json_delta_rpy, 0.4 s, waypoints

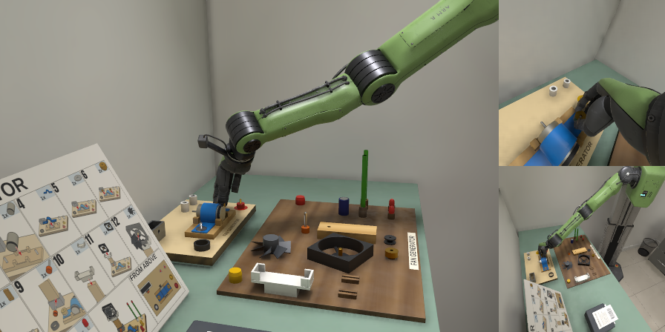R 382 -687 57, 17 -17 -97, -71 -70 -1, 12, tips 15 32 124, 25 59 125, 4 59 123, -10 43 55. Base. Camera 1095 57 428, -71 -65 -27, -67 75 -3

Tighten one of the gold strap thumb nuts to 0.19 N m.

{"arm": {"position": {"x": -1.4, "y": 0.9, "z": -0.2}, "rotation": {"roll": 1.3, "pitch": 1.5, "yaw": 2.0}, "grip": 0.04, "thumb": {"thumb_x": 0.0, "thumb_y": -1.2, "thumb_z": 0.1}, "index": {"index_x": 0.0, "index_y": 1.2, "index_z": 0.1}, "middle": {"middle_x": -0.4, "middle_y": 0.3, "middle_z": 0.3}, "ring": {"ring_x": 0.0, "ring_y": -0.8, "ring_z": 0.8}}}
